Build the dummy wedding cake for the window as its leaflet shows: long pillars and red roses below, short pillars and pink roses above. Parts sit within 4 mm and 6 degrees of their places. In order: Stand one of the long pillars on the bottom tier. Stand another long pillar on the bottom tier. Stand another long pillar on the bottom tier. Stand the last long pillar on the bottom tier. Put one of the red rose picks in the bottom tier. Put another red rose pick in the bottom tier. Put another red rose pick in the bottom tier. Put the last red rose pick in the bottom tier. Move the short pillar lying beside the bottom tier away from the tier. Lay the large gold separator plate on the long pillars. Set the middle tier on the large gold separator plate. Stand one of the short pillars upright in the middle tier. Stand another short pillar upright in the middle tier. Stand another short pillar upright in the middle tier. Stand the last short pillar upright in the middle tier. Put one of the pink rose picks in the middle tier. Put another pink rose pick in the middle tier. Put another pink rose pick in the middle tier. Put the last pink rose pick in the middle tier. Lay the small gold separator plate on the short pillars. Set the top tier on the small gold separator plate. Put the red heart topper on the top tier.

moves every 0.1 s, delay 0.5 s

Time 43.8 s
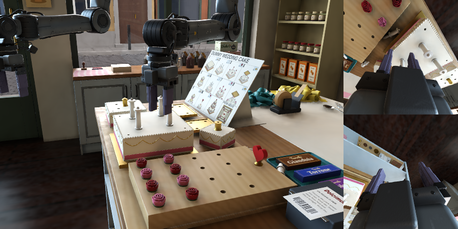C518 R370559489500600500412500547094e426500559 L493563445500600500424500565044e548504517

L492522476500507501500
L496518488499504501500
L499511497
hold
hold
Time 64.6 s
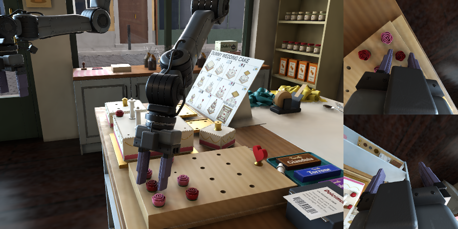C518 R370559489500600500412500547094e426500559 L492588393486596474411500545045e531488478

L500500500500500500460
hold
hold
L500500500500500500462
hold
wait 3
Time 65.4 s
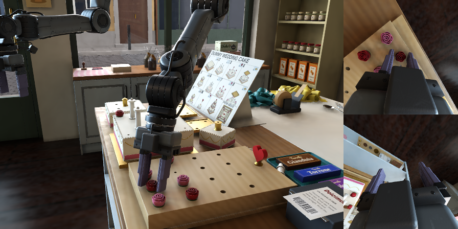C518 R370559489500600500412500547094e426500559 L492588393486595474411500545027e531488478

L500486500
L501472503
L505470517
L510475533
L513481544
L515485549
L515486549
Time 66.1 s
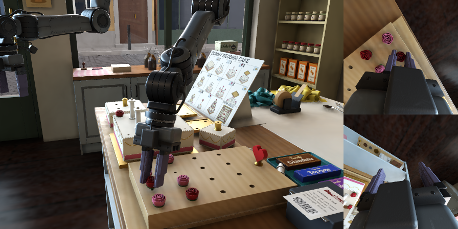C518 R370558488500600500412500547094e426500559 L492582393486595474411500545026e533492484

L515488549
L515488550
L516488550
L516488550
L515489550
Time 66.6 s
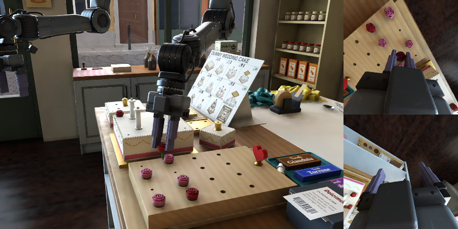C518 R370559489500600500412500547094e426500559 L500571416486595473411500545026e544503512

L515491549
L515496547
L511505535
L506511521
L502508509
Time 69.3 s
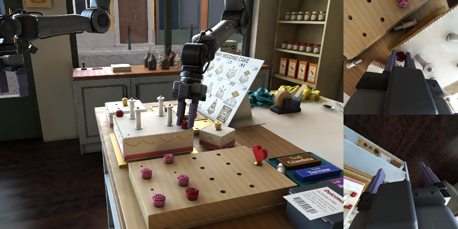C518 R369559488500600500412500547094e426500559 L514576459487596474411500545026e565500549

hold
L499487500500500500504
L501475497
L508473486
L513477472500498500500
L508487460500496500500
L502499454500496500500
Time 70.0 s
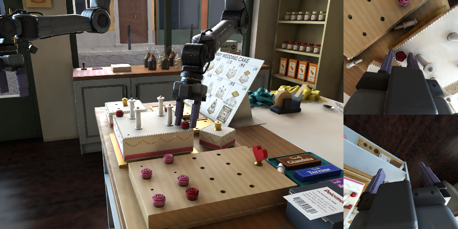C518 R370559489500600500412500547094e426500559 L514576460487596474411500545040e566500549

L499504451500495500500
L499505451500494500500
L499505451500494500500
L498505451500495500500
L498504451499495500500
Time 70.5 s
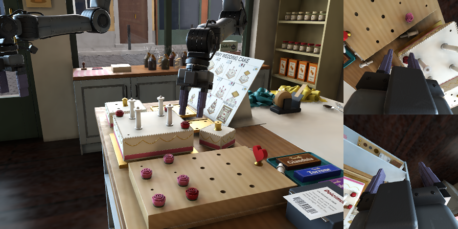C518 R370559489500600500412500547094e426500559 L517565446488596474409500542044e558503541

L498504452499495500500
L499505452500495500500
L499506452500495500500
L499509454499495500500
L499513458499495500500
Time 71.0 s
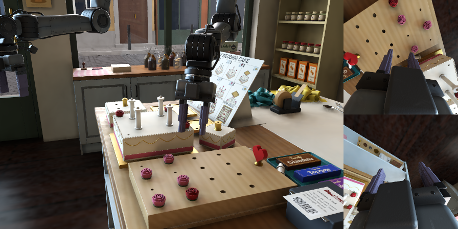C518 R370559489500600500412500547094e426500559 L516568419490596473406500533044e549504517

L499515471
L500515484500498500500
L500511496
hold
hold
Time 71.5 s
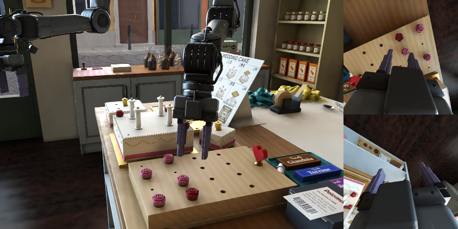C518 R370559488500600500412500547094e426500559 L515572393493596472403500524044e542497490

L500500500
hold
hold
L500508499
L500516498
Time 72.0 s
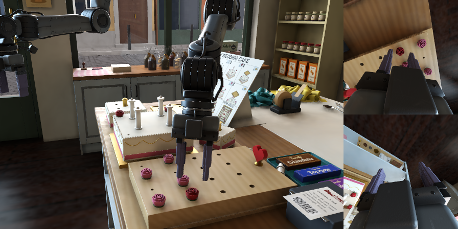C518 R370559489500600500412500547094e426500559 L515577386494596472402500521044e540494484

L500518498
L500517498
L500515499
L499511499
L499505499
hold
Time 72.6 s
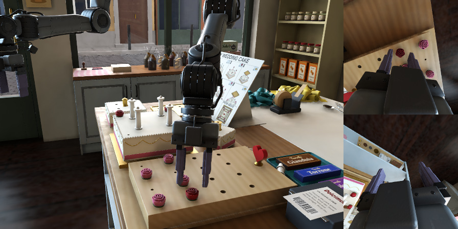C518 R370559488500600500412500547094e426500559 L515583386494596471402500521044e539492480

hold
hold
L500500500499500500460
L500500500499500500460
L500501501500500500460
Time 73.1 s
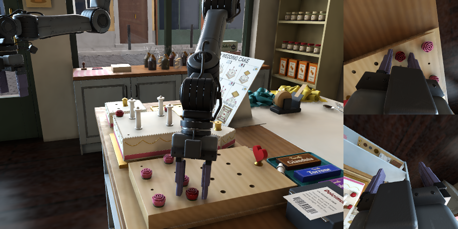C518 R370559489500600500412500547094e426500559 L514588385494596472402500521044e538488475

L500500500
L500500500500500500461
hold
L500500500
hold
hold
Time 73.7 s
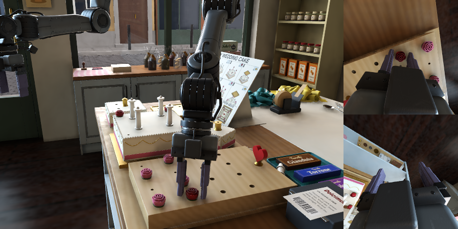C518 R370559488500600500412500547094e426500559 L514588385494595471402500521027e538489476

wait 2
L500486500
L498472502
L491471514
L482476526
L475482535
L472486537
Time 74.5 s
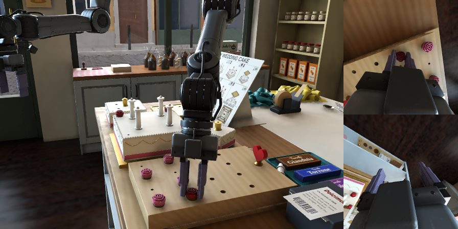C518 R370559488500600500412500547094e426500559 L514587385494595471402500521027e539490478

L471489539
L472490539
L472490540
L472489539
L472489538
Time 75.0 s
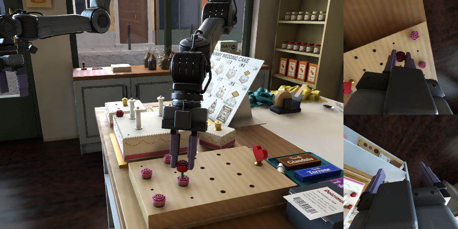C518 R370559489500600500412500547094e426500559 L506574397494595471402500521027e540499497

L472490538
L472490538
L472490539
L473494538
L474499536
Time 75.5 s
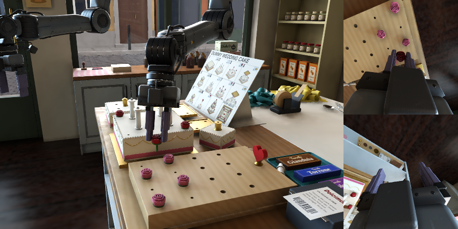C518 R370559489500600500412500547094e426500559 L491567418494595471402500521027e543503510

L481506526
L490511514
L496508506
hold
hold
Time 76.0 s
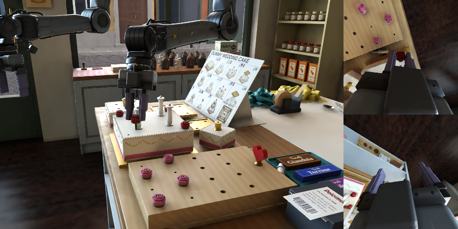C518 R370559489500600500412500547094e426500559 L476563440494595471402500521027e546504512

L500500499
hold
hold
L500506500500500499500
L500512500501500499500
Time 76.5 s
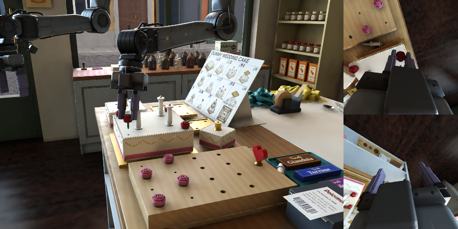C518 R370559488500600500412500547094e426500559 L472566446494595471402500521027e545504514

L499512500
L500510501
L500509500
L500511500
L500512500
L500512500
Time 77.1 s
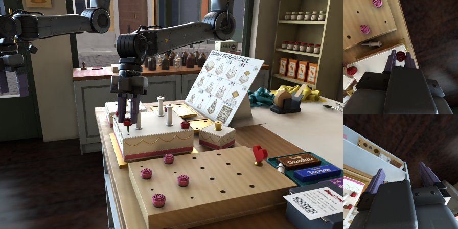C518 R370559489500600500412500547094e426500559 L472570446495596472402501521027e543504514

L500508500
hold
hold
L500500500
hold
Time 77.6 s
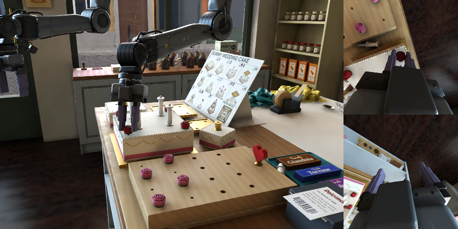C518 R370559489500600500412500547094e426500559 L472576446495596472402501521027e541504516

hold
hold
L500500500500500500514
hold
hold
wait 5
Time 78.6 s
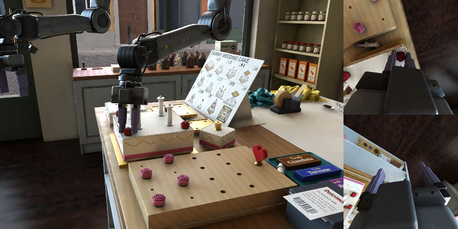C518 R370559488500600500412500547094e426500559 L472576445495596472402501521033e541504516

L500488500500500500514
L500477500500501500500
L502479496500507499500
L503486493500514497500
L504492492500517497500
L504497491500518497500
L503500492500519497500
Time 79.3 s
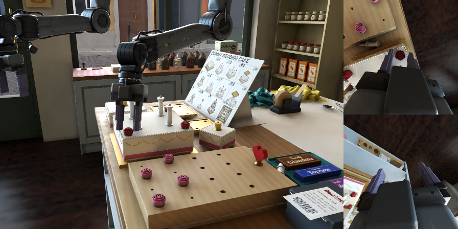C518 R370559489500600500412500547094e426500559 L472571446494596472402500521041e543504515

L503500491500519498500
L504500491500518498500
L504501492499518497500
L503501492499518497500
L503501491500519498500
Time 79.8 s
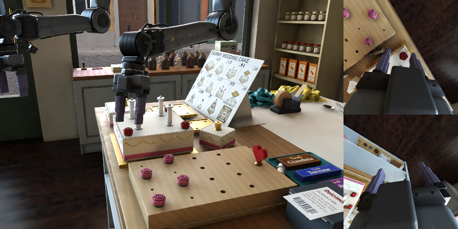C518 R370559489500600500412500547094e426500559 L473567441491596474414506551055e546504513

L504501492500519498500
L504501492500518497500
L504501492500518497500
L504500493500518497500
L504501494500518497500
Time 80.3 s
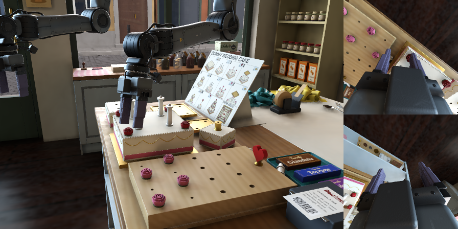C518 R370559489500600500412500547094e426500559 L475568436487596477438510578055e546504512

L505501494500519498500
L505501495500519498500
L505501497500518497500
L505501497500518497500
L506500498500518497500
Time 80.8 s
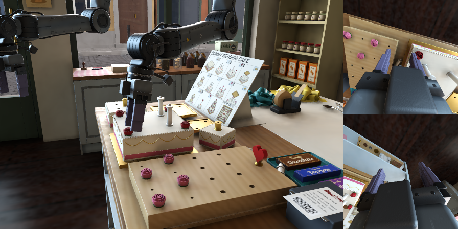C518 R370559489500600500412500547094e426500559 L478568432485597482469513594055e546503509

L507501499500518497500
L506501500500519497500
L506501500500518498500
L506501500500518498500
L507501501500518497500
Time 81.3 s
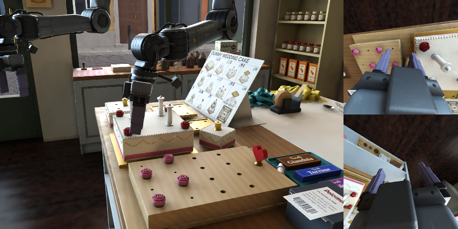C518 R370559488500600500412500547094e426500559 L480568430484598487505514599055e545502506

L508501502500519497500
L508501504500519497500
L508501505500518497500
L507501505500518497500
L508501505500518497500
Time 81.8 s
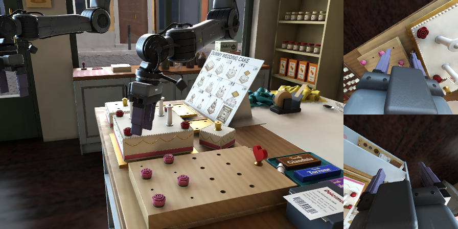C518 R370559489500600500412500547094e426500559 L484569431486599492540513591055e546502502

L508501506500518498500
L508501506500518498500
L508501506500519497500
L508501506500519497500
L509501506500518497500
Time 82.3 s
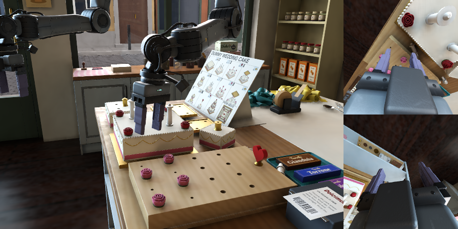C518 R370559488500600500412500547094e426500559 L488570433490599496570510571055e547501500

L509501507500518497500
L508501506500518497500e503500500
L508503506500518497500
L508506507500519497500
L509508506500518497500
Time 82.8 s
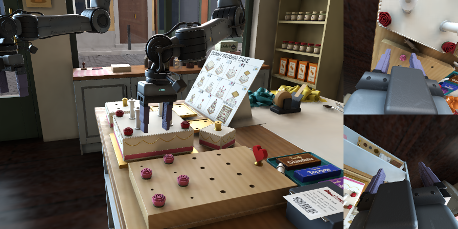C518 R370559488500600500412500547094e426500559 L493570437494600499591506541055e550501498

L507512504500514498500
L504515503500510499500
L503511502500506500500
L501504501500502500500
hold
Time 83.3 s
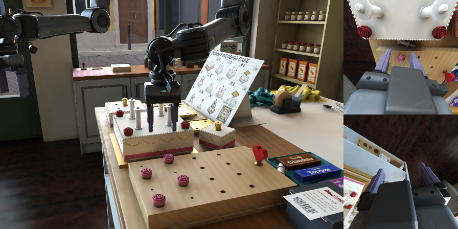C518 R370559489500600500412500547094e426500559 L498572440499600500600501507055e554500496

hold
hold
hold
L499505501
L499512501501499500500
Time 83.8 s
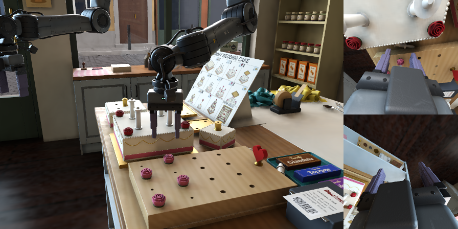C518 R370559488500600500412500547094e426500559 L499577441501600499600499497055e557499494

L500519501
L500524500
L500523499
L500519499
L500514500
L500512501
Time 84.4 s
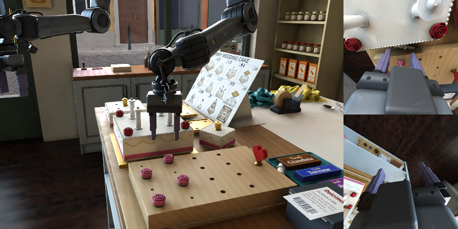C518 R370559489500600500412500547094e426500559 L499581441501600500600499498055e558498492

L500511501
L500510500
hold
L499501500
hold
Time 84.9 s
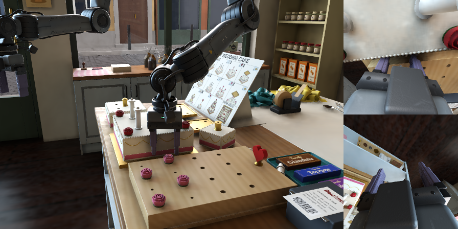C518 R370559488500600500412500547094e426500559 L499591441501600501600499498055e557497489

hold
L500500500499500500460
L501500500499500500460
L501500500500500500460
hold
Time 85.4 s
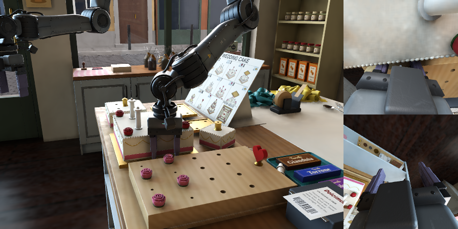C518 R370559489500600500412500547094e426500559 L499595441501600500600499498055e556497488

L499500500500500500460
L499500500500500500490
L500500500500500500490
L500500500500500500490
hold
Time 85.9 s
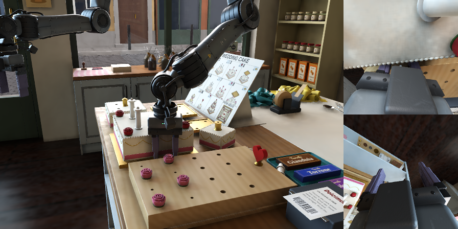C518 R370559488500600500412500547094e426500559 L499595441501600500600499498045e557497489

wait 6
L500489500
L500477500
L501471500e503504510
L501470498501499500500
L504472491501497500500
L510475482500494500500
L512484484500488500500
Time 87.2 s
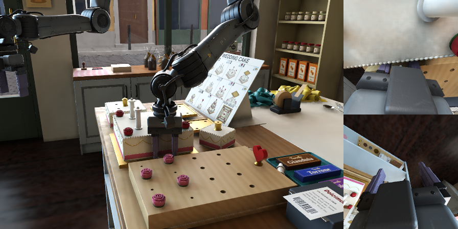C518 R369559489500600500412500547094e426500559 L499591441500600499600500498044e558497490

L512494492500483499500
L511499497500482499500
L511499496500482500500
L511499496500481500500
L511500497500481500500
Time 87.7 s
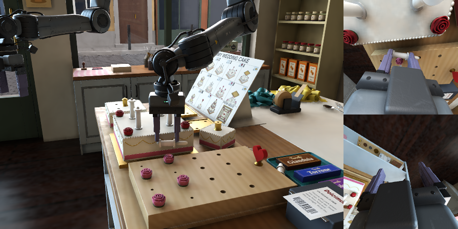C518 R370558488500600500412500547094e426500559 L502576436500600499600500506044e557498492

L511500497500481500500
L511500496500481500500
L511500496500482500500
L511499496500482500500e498504511
L511499497500481500500
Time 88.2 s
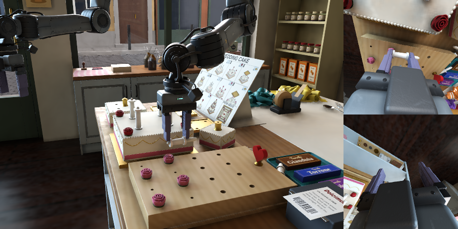C518 R370559488500600500412500547094e426500559 L508575434500600500592500540044e557500497

L511500497500481500500
L511499496499481499500
L511499496500481499500
L511500497500481500500
L511500497500482500500
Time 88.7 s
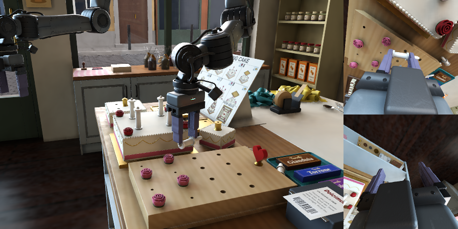C518 R370559488500600500412500547094e426500559 L514575432500600501572500570044e556502502

L511500497500482500500
L510500496500481500500
L511500496499481500500
L512501496499482500500
L511504497500482500500
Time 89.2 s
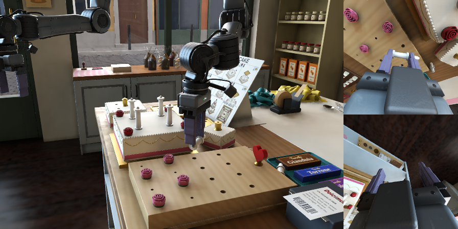C518 R370559488500600500412500547094e426500559 L520575430500600500541500591044e556503505

L510507497500482500500
L509511497500485500500
L507515498500489500500
L503510498500494500500
hold
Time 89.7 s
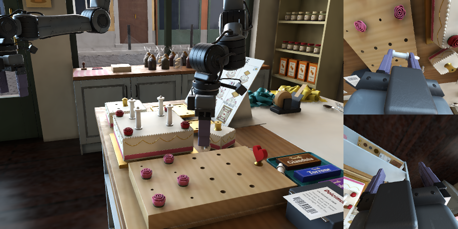C518 R370559489500600500412500547094e426500559 L526575428500600500507500600044e556503508

hold
L500500501
hold
hold
hold
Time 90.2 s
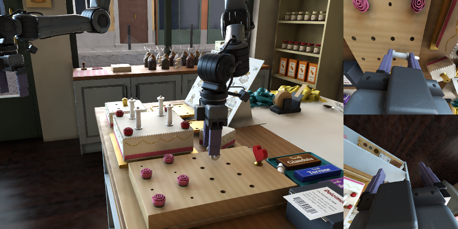C518 R370559489500600500412500547094e426500559 L530581426500600500486500599044e557503507

L500504500
L500508500
L500509500
L499507499
L500504499
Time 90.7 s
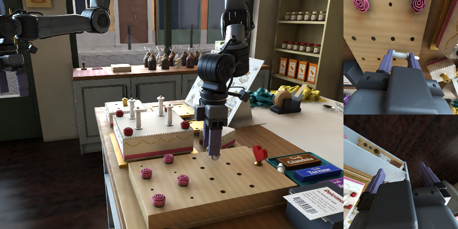C518 R370559489500600500412500547094e426500559 L530581427500600500486500599044e557503507

hold
hold
hold
L500500501500500500510
hold
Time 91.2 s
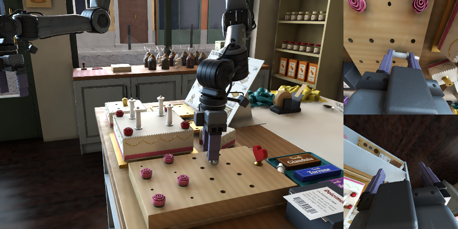C518 R370559489500600500412500547094e426500559 L530584426500600500486500599044e558502505

hold
hold
hold
hold
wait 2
L500488500
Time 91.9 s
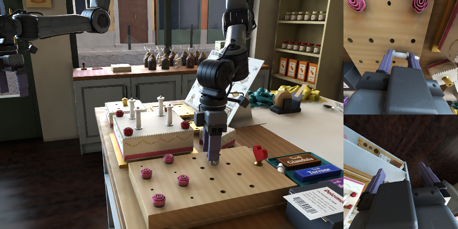C518 R370559489500600500412500547094e426500559 L530584427500600500486500599054e558502505

L500475500
L499464500
L499457500
L500455499
L500456499
L500465500
L500477501
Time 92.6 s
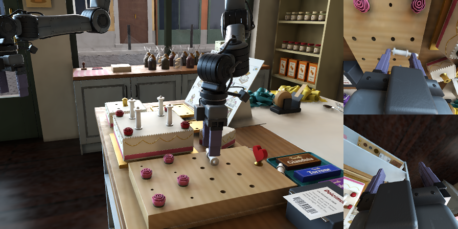C518 R370559489500600500412500547094e426500559 L530577427500600500486500599054e555503509

L500488500
hold
hold
hold
B499499503
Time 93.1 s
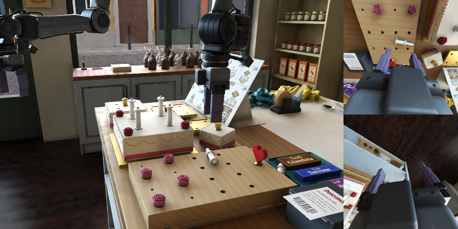C518 R369559488500600500412500547094e426500559 L529555427499600500486500599054e542503512

B495497512
B489494526
B484491539
B480488550
L500500501 B476485559
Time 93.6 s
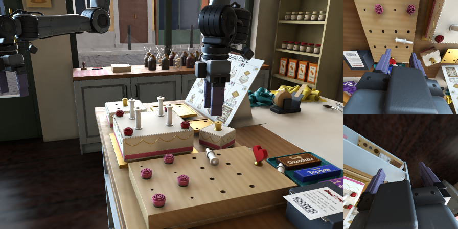C518 R370559488500600500412500547094e426500559 L530553427500600500486500599054e542503512

L500500501 B473483567
B472482571
B471481573
B471481573
B473482570
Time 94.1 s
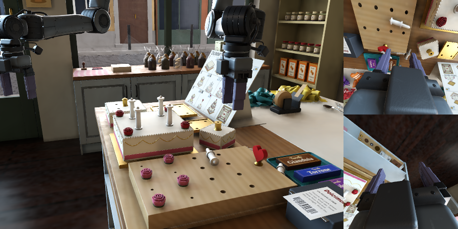C518 R382558479500600500405500532094e426500558 L550553443500600500470500595054e548503530

B475484564
B478486556
B481489546
B486492535
B491495522
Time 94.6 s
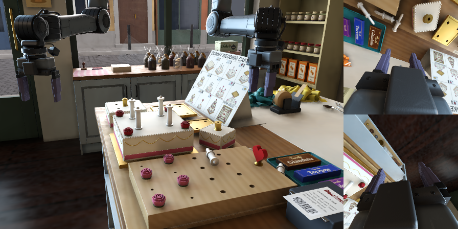C518 R406559468500600500400500505094e427500555 L578553480499600500445500584054e552503562

hold
hold
hold
hold
hold
